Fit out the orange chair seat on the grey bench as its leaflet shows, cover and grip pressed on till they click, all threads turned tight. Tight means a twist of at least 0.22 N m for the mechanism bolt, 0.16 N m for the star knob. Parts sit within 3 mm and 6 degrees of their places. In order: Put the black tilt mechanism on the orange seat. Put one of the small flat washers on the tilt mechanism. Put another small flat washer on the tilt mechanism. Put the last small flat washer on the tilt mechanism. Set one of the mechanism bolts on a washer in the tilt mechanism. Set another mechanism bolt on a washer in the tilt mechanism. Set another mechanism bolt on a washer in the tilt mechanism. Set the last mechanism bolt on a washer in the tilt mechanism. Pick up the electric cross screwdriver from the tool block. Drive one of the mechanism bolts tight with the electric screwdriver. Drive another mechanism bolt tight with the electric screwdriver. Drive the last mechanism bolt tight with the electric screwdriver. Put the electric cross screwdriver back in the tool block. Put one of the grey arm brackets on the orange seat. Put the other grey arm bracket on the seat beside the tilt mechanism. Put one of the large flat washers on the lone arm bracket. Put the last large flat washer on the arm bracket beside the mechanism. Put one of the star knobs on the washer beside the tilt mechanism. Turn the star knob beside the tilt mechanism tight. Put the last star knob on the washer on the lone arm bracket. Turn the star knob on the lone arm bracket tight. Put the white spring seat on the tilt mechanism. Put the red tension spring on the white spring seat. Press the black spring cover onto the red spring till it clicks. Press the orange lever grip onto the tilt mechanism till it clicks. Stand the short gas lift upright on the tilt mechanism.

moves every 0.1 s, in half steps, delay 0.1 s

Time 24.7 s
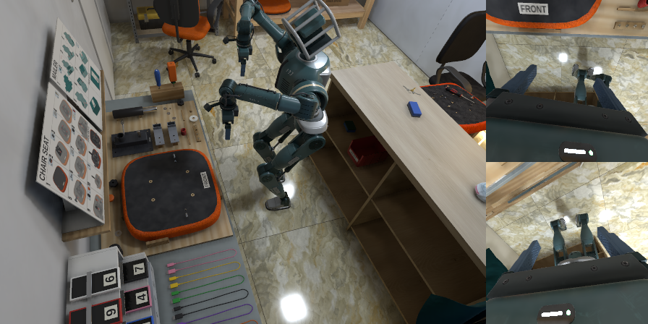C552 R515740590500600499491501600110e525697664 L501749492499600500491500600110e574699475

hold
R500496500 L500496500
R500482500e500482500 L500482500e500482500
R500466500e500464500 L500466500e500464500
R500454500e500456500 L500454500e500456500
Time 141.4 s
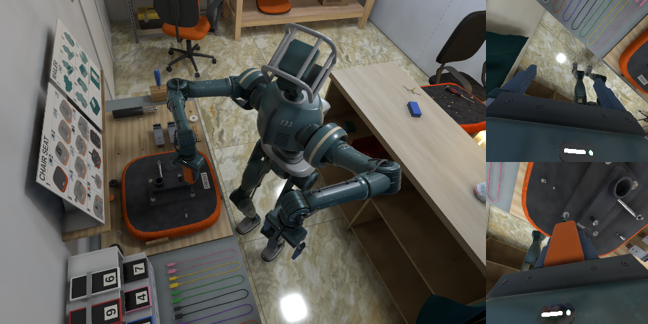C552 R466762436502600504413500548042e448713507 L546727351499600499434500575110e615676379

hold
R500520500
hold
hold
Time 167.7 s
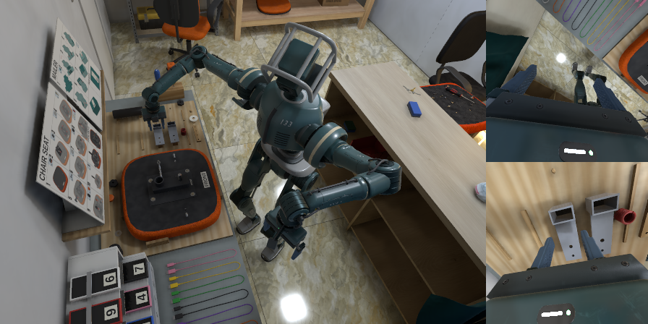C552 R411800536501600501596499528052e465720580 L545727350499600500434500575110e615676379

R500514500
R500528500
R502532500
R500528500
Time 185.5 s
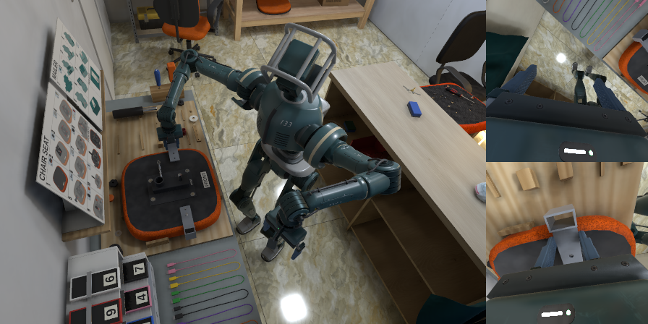C552 R436795499501600501596499528044e456717567 L545727350499600500434500575110e615676380

hold
R500504500
R500512500
R500516500
R500516500
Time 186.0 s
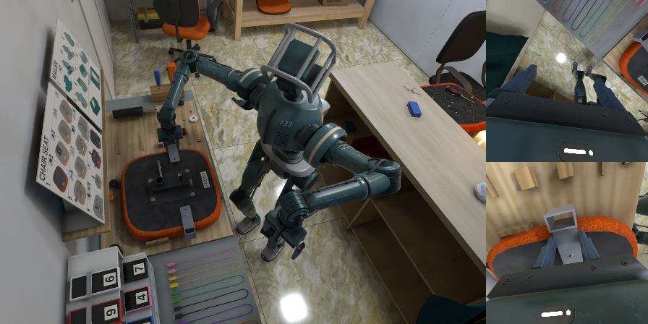C552 R436797499501600501596499528044e456718567 L545727350499600500434500575110e615676380

R500514500
R500510500
R500504500
hold
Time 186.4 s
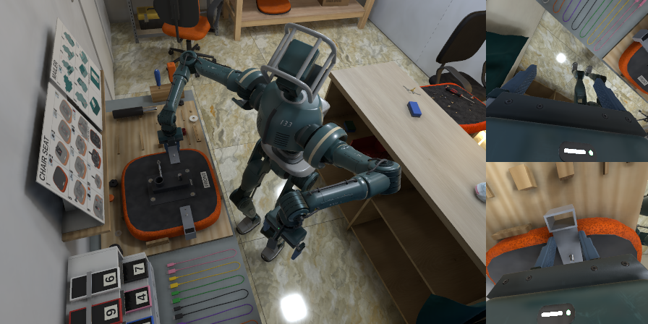C552 R436800499501600501596499528044e455719566 L545727350499600500434500575110e615676380

hold
R500500500500500500512
hold
hold
hold
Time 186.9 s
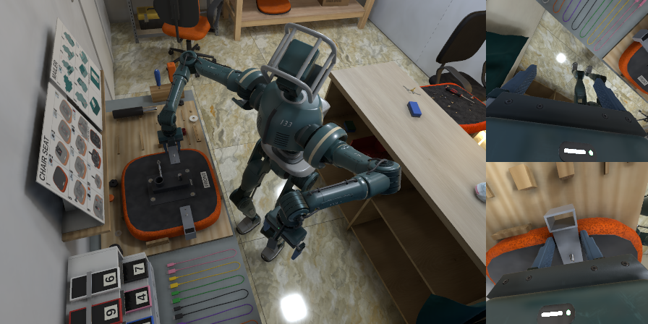C552 R436800499500600501596499528055e455719566 L545727350499600500434500575110e615676380

R500498500
R500482500
R499466504
R492456519503496503500
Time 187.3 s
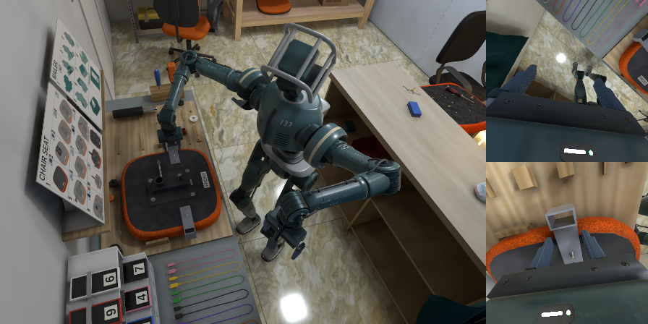C552 R436797499500600501596499528056e455718567 L545727350499600500434500575110e615676380

R480456537507492506500
R464472564510486508500
R450492587512480511500
R445502601514478511500
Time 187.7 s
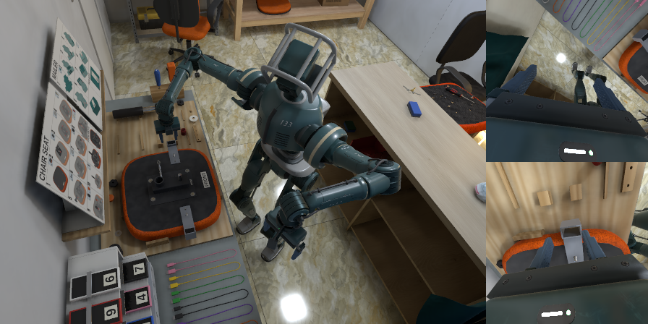C552 R430790510495600506593502536056e459718573 L545727350499600500434500575110e615676380

R445504601516478512500
R450510591514478511500
R456514579512482511500
R470520555509488508500
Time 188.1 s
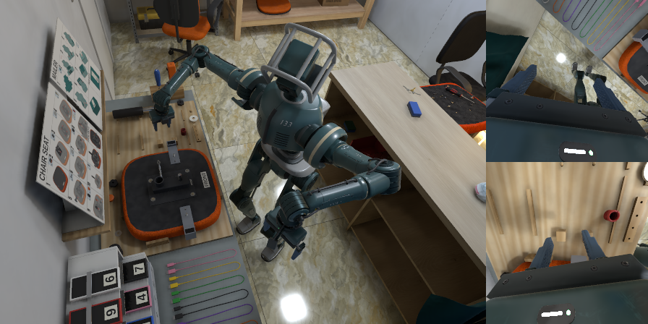C552 R418791531486598515586505551056e467720582 L545727350499600500434500575110e615676380

R483524529505494505500
R494516511
hold
R500500500
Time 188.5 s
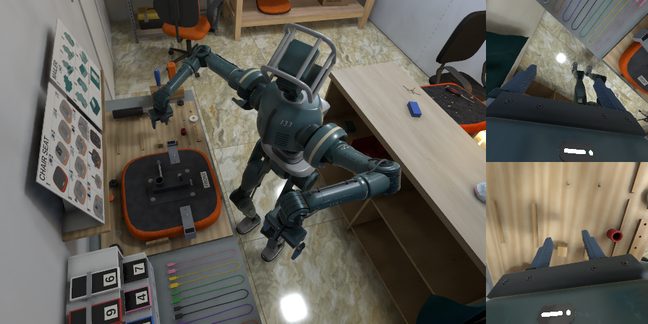C552 R415795537482597517583506555056e469721584 L545727350499600500434500575110e615676380

R500500500500498500500
hold
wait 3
R500500498
hold
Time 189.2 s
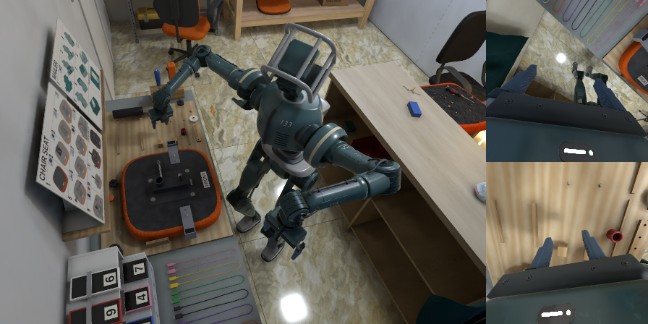C552 R415795537482597517583506556056e469721584 L545727350499600500434500575110e615676380

hold
hold
B499499502
B496494509
B491487519
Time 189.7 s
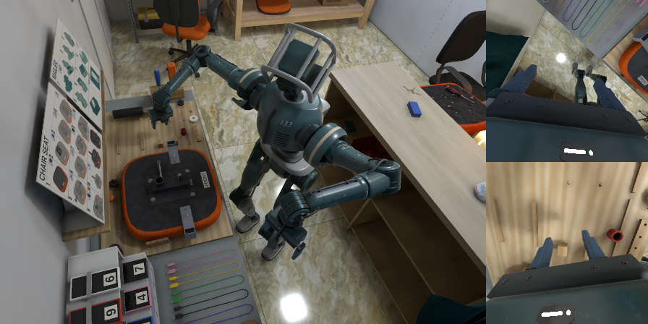C552 R415795536482597517583506556056e469721584 L546727351499600500434500575110e615676380

R500502502 B486481530
B482476538
B479471545
B476467550
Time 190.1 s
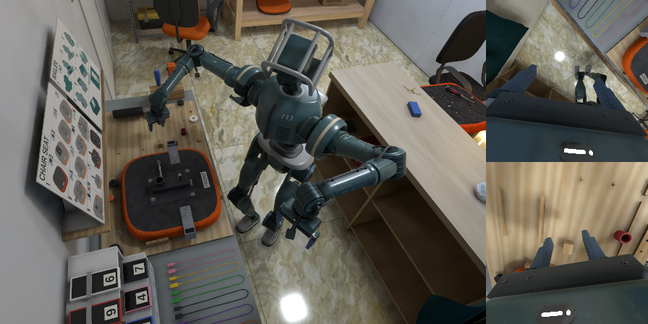C552 R410795532480597515577506564056e461721585 L559727360499600500427500568110e623676393

B475465554
B475464555
B476465554
B477466552
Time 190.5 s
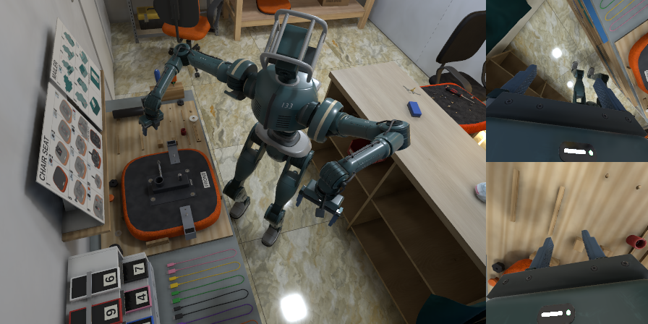C552 R403795524478597512565506575056e445721584 L578727379499600499417500555110e636676421

B479470547
B481474540
B484479533
B489484524
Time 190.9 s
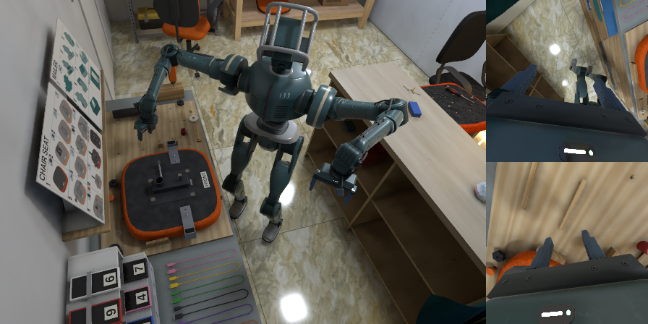C552 R399795517476597509554506584056e431721582 L591727397499600499410500544110e644676448

B493491515
R500500498
hold
hold
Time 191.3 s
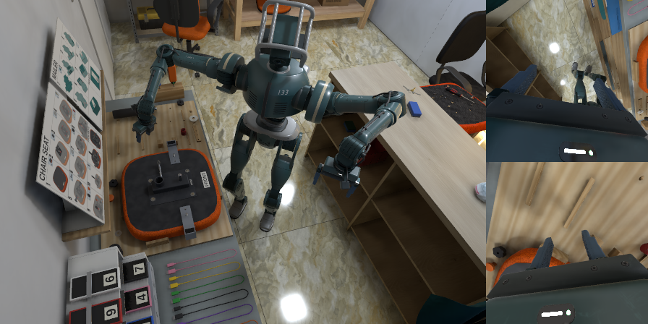C552 R398795515476597508551506586056e426721580 L595727402500600499408500540110e645676458

hold
hold
hold
hold
R483502513502498502500
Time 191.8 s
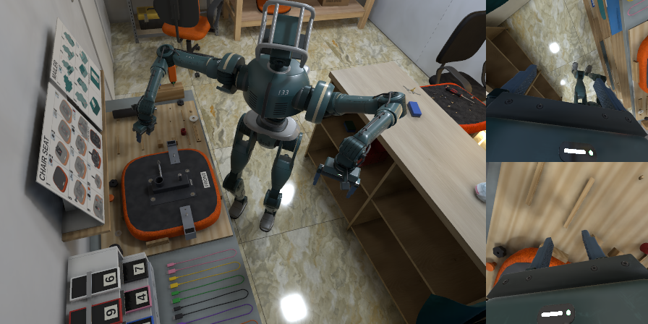C552 R398795515476597508551506586056e426721580 L595727401500600499408500540110e645676457

R462502526505496507488
R437504544506492511500
R420506556509490514500
R408506568511488517500
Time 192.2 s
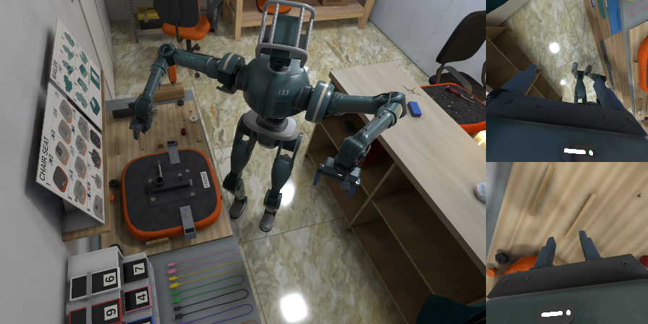C552 R390795520471595509548506588043e427721583 L595727401500600499408500540110e645676457

R401506571510488519500
R400506573510488519500
R398506572510486519500
R396506572510486519500
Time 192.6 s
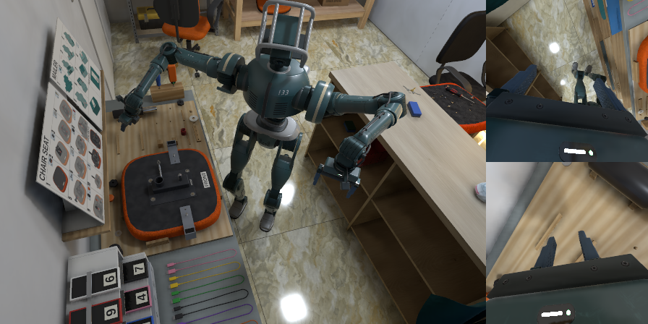C552 R369797535459590514539504592044e429721587 L595727401500600499408500540110e645676457

R399506568510488519500
R399506568510488519500
R402512567510488519500
R419526554509490514500
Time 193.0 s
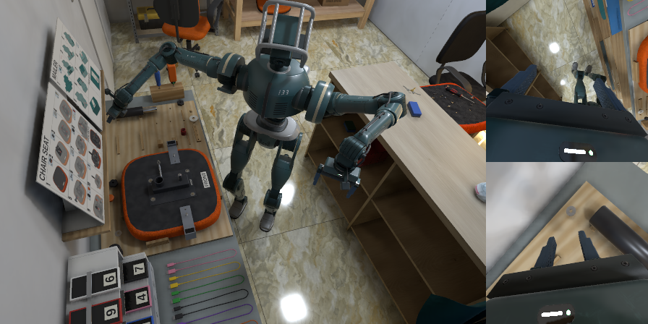C552 R347798551446582516529501596044e429721586 L595727401500600499408500540110e645676457

R439540536505492507500
R462544514501496496500
R482540496496498489500
R494524490496500491500
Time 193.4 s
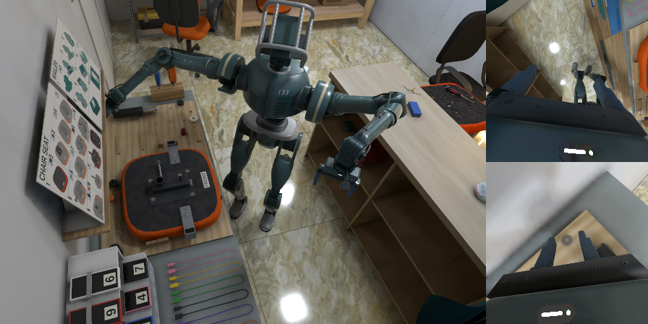C552 R333805560441579516524498597044e425723576 L595727401500600499408500540110e645676457

hold
hold
hold
R498516502499500496500
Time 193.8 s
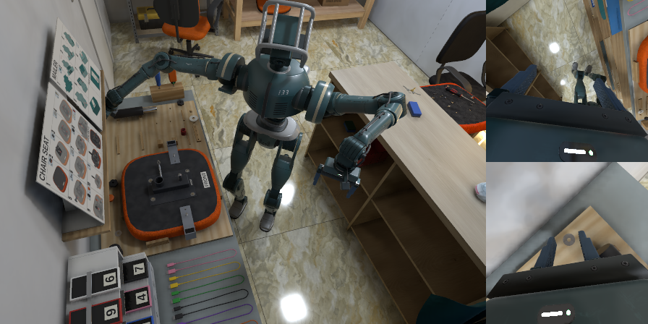C552 R332808559444582515524499597044e424725572 L595727401500600499408500540110e645676457

R493528503498500491500
R492530500498500489500
R494524501500500492500
R496520499499500494500
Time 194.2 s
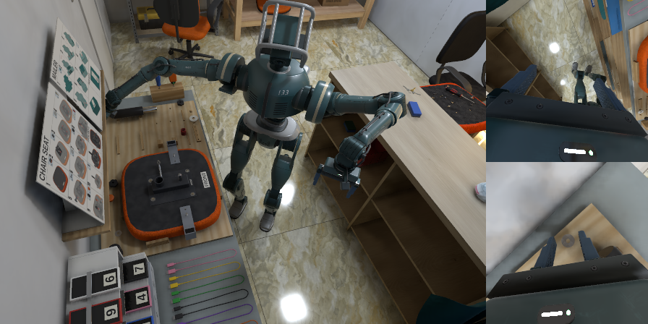C552 R331812559448584514524498597044e423729566 L595727401500600499408500540110e645676457

R498516500
R498510500
R500506500
hold
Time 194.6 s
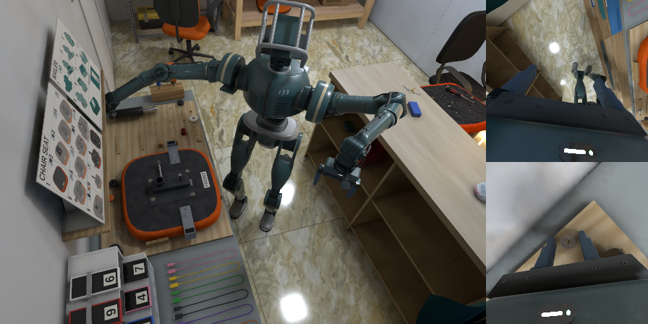C552 R330815559451586514524498597044e423733562 L595727401500600499408500540110e645676457

R500506500500500498460
R500506500500500498460
R500506500500500500460
hold
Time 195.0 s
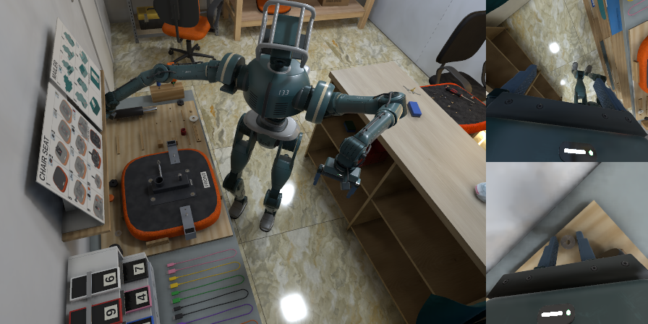C552 R330815559451586513524498597031e423733562 L595727401500600499408500540110e645676457

hold
hold
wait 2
R502496500502500500506
R504486501501500504500
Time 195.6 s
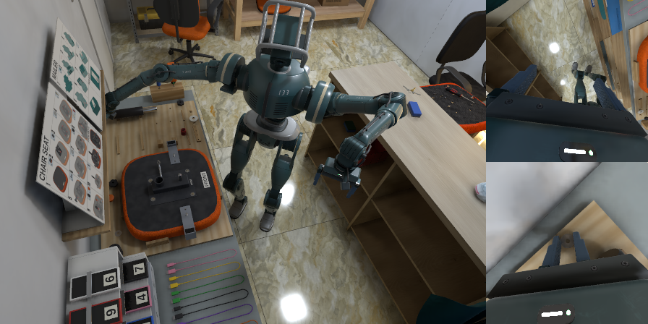C552 R330815559451586513523498597025e423733562 L595727401500600499408500540110e645676457

R508468502502500509500
R515456497503500513500
R526450491504498517500
R535452481504494519500
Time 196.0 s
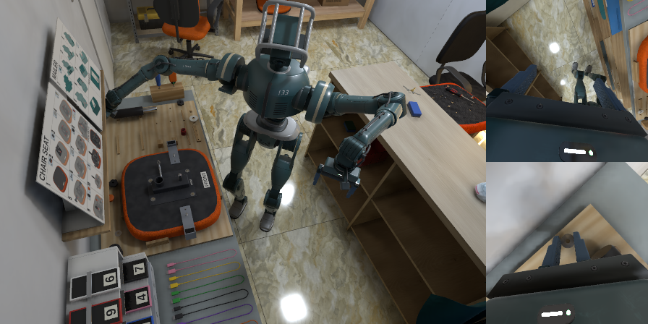C552 R332809559446583515524498597025e423726570 L595727401500600499408500540110e645676457

R543460460501490513500
R552470438501488504500
R564478420502484498500
R572480411501482496500
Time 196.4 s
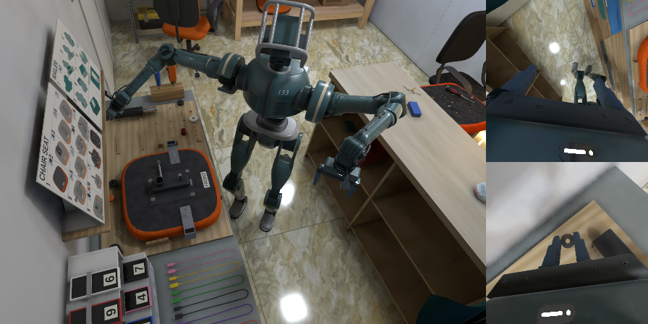C552 R342801551437577513517498598025e428721584 L595727402500600499408500540110e645676457

R575478408501482496500
R578478406501482496500
R578478406501480496500
R578478404501480496500
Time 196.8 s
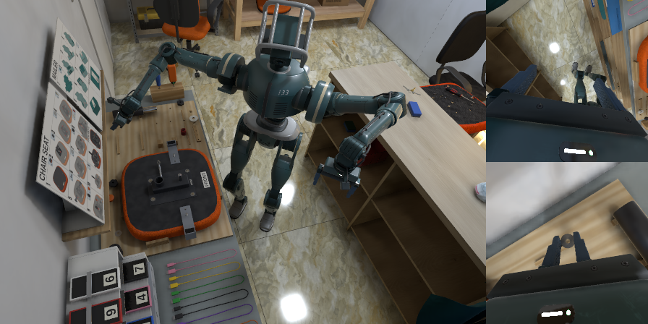C552 R358796531438578505504497600025e428721585 L595727401500600499408500540110e645676457

R578478404501482496500
R576478406501482496500
R576476406500482498500
R577476408500482498500
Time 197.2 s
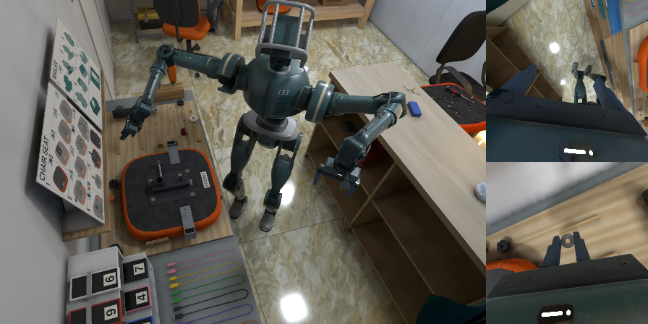C552 R375791510440580497490496599025e426721579 L595727401500600499408500540110e645676457

R580478407501480496500e484494443 Le500500500
R578478406501480496500
R576476406501482496500
R577478408501482496500
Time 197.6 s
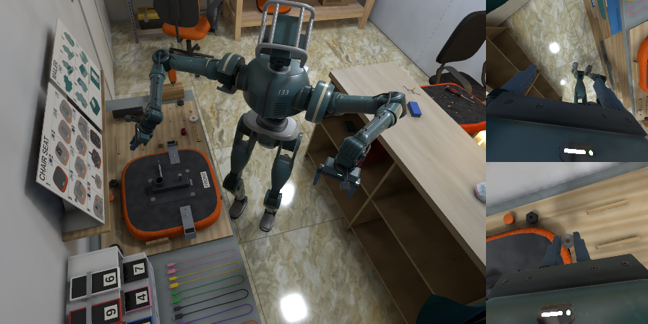C552 R392786489443581488475497597025e422720567 L595727401500600499408500540110e645676457

R580478405501480496500
R580478407501480496500e498486414 Le500500500
R578476406501482496500e502486415
R578474406500482498500e509486410
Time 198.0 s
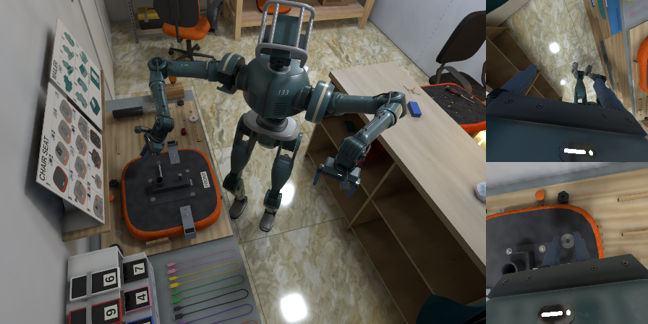C552 R409781469447583481462497592025e421719550 L595727401500600499408500540110e645676457

R579478409501482496500e515486411
R580476407499480496500e521488412
R580476405499480496500e527492412
R580476407500482498500e533490413
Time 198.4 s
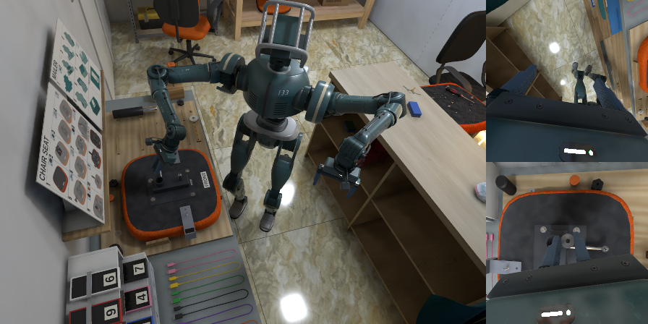C552 R426776448453584475449498586025e424716530 L595727401500600499408500540110e645676457

R577478408500482498500e542490411
R580480407500480498500e547490416
R580488405501480496500e552498419
R577502408499482496500e558504420
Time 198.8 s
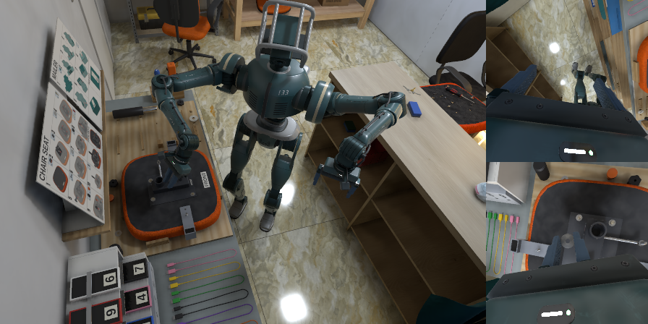C552 R444771427458586469438498578025e433714511 L595727401500600499408500540110e645676457

R568530423498484498500
R552554440498486498500
R530558464
R511548486
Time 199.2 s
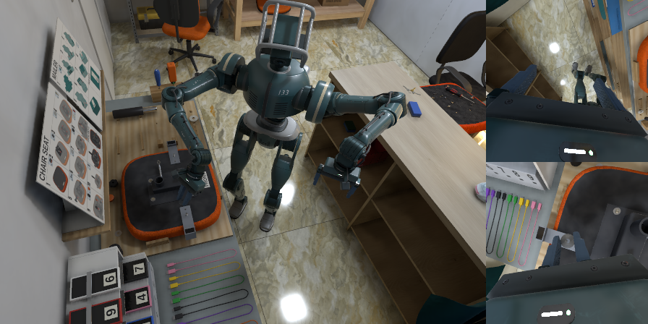C552 R459777410465587465429499570025e445717496 L595727401500600499408500540110e645676457

R500530498
hold
hold
hold
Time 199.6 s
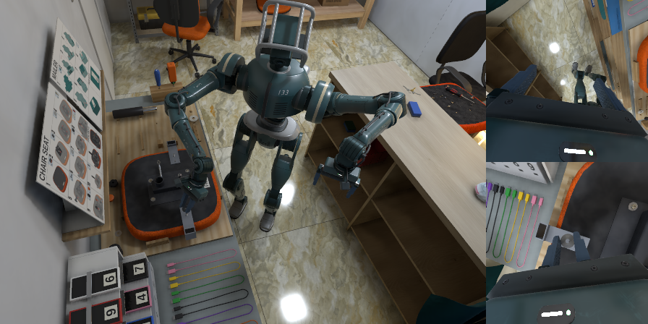C552 R460784408465586464428500569025e447721494 L595727401500600499408500540110e645676457

hold
hold
hold
R500500502
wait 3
R500516500500500500490
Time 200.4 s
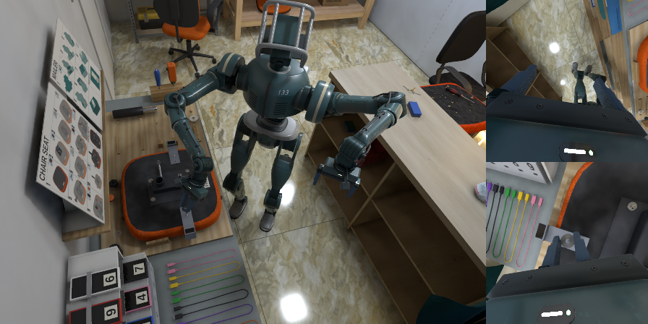C552 R460784409465586464428500569025e447721494 L595727401500600499408500540110e645676457

R500532500
R500540500500500498500
R500538502
R500530502
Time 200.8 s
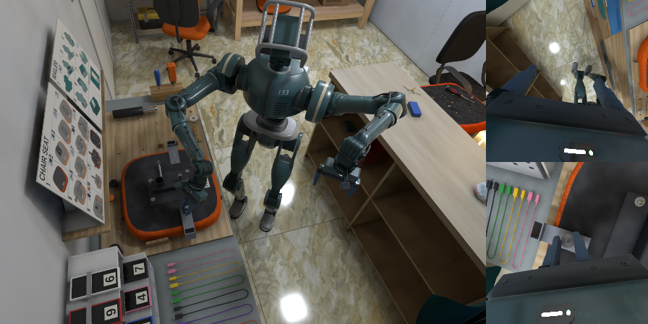C552 R460790409466587464428500569025e447724494 L595727401500600499408500540110e645676457

R502520500
R500510500e503498497
R500506500
hold
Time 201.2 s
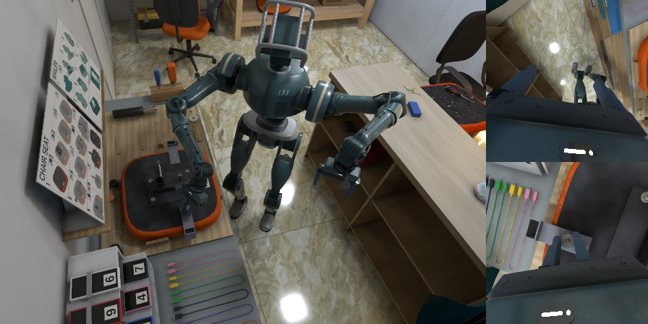C552 R460793409466587464428501569025e448726494 L595727402500600499408500540110e645676457

hold
R500500500
R500494500
hold
hold
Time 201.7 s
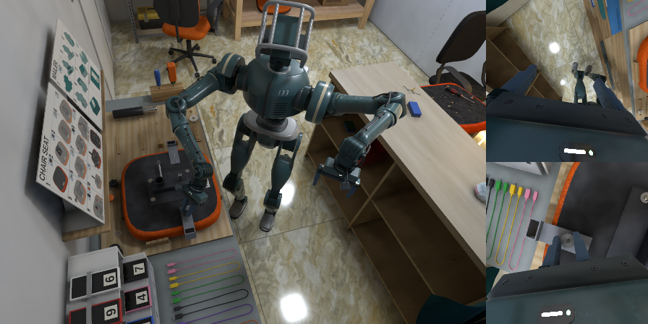C552 R460793409466587464428500569025e448725494 L595727401500600499408500540110e645676457

R500504500
R500510500
hold
hold
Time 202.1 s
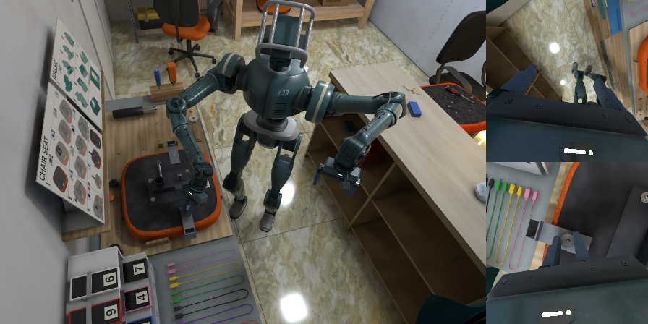C552 R460793409466587464428500569025e448726494 L595727401500600499408500540110e645676457

hold
R500500500
R500502500
R500510500500500502500
R500516500
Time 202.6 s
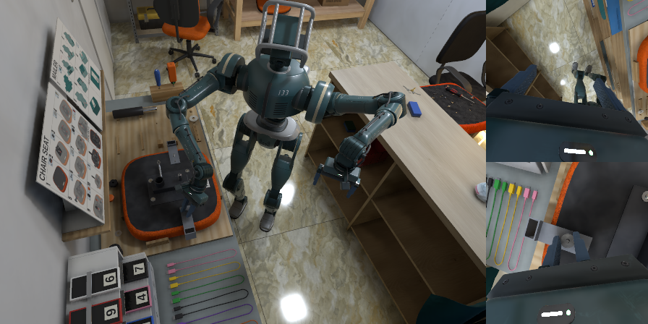C552 R460794409466587464428500569025e448726494 L595727401500600499408500540110e645676457

R500516500
R500514500
hold
R500504500
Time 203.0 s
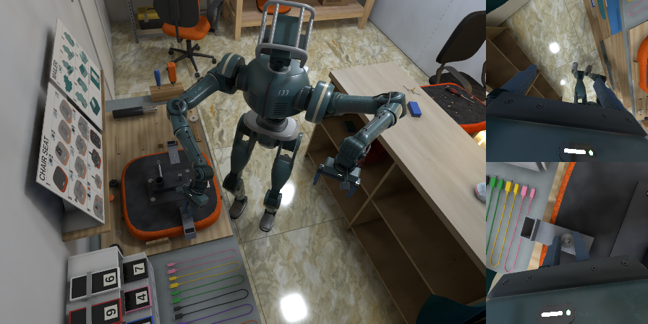C552 R460798409465586464428500569025e449728494 L595727401500600499408500540110e645676457

hold
hold
R500502500498500500511
hold
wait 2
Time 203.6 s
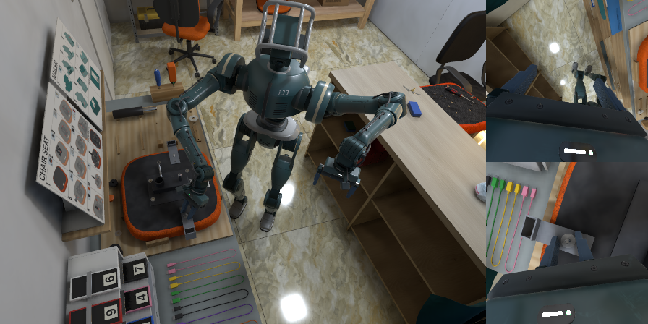C552 R461797409465586463428501569035e448728494 L595727401500600499408500540110e645676457

R498490502
R498470502
R498442502
R494420507500502500500e486456509
